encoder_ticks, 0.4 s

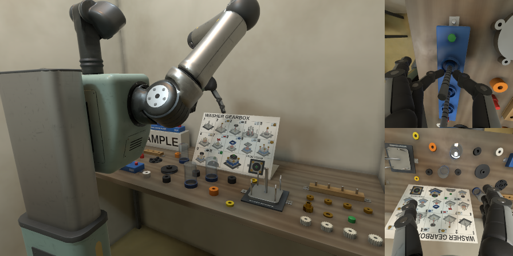R joints 149 34 -128 110 -75 44 65, 472 -217 1144, 0 0 -100, 0 100 0, 126, tips 0 -75 145, 23 74 147, 0 74 147, -23 74 147. L joints 121 57 -135 106 -75 14 -58, 458 392 899, -12 3 -99, 97 -19 -13, 15, tips 0 16 145, 23 -79 145, 0 -16 146, -23 -86 142. Torso joints 701. Base. Camera -473 -539 1291, 90 38 -22, 38 -92 -3
3749,2436,587,3303,1196,2544,2792,126,0,-75,145,23,74,147,0,74,147,-23,74,147,3425,2697,513,3255,1200,2211,1389,15,0,16,145,23,-79,145,0,-16,146,-23,-86,142,701,0,0,2048

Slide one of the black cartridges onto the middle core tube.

3749,2436,587,3303,1196,2544,2792,126,0,-75,145,23,74,147,0,74,147,-23,74,147,3426,2696,514,3256,1199,2212,1389,33,0,26,145,23,-101,130,0,-25,146,-23,-99,132,701,0,0,2048
